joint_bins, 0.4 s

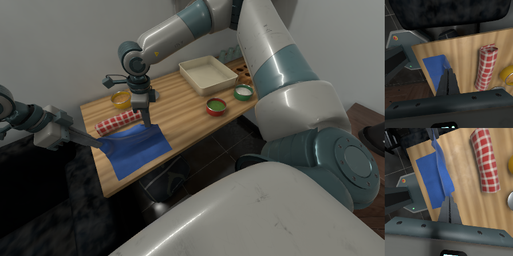R joints 110 30 -110 120 -78 65 19, 501 -72 119, 0 14 -99, 91 -41 -6, 2. L joints 99 44 -98 120 100 -69 -15, 514 124 121, -1 -29 -96, 100 0 -1, 2. Torso joints 629. Base. Head -34 54. Camera 116 -41 545, 49 -33 -81, -56 -83 0

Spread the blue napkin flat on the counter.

109 113 117 90 120 126 145 0 113 109 118 87 117 130 106 0 127 128 128 128 128 128
